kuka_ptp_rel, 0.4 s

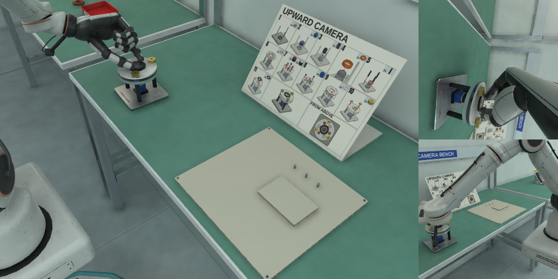R joints -56 36 96 -98 76 38, 585 356 124, 36 -74 -57, 91 42 3, 13, tips 21 42 176, 22 92 178, 9 62 105, -14 57 93, -31 55 84. Torso joints 503. Camera 101 -565 720, 48 56 -68, 76 -65 0

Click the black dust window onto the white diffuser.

PTP_REL {A1 -0.01, A2 0.72, A3 -0.10, A4 -0.23, A5 -0.16, A6 0.71}
GRIP(13.2)
